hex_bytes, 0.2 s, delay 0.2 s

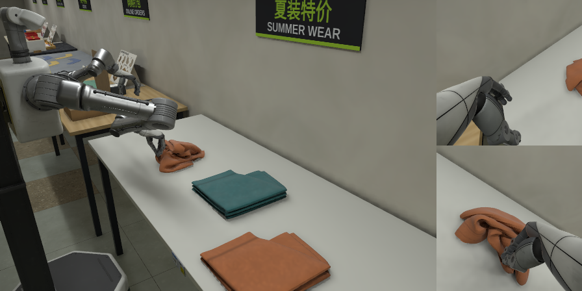R -321 723 1599, 3 100 0, 97 -3 24, 0, tips 18 48 134, 25 55 136, 6 51 135, -11 52 132. L -494 522 1918, 0 100 0, -81 0 -58, 65, tips 12 -10 134, 25 -91 135, 6 -92 135, -11 -92 131. Base. Camera 1587, -2 40 92, 100 4 0

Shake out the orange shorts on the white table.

7F08097DF80E7FF8005E77D365581B8069367F77F89067F78069187F1800800800800800800610800800800800800800800800800800800800800800800
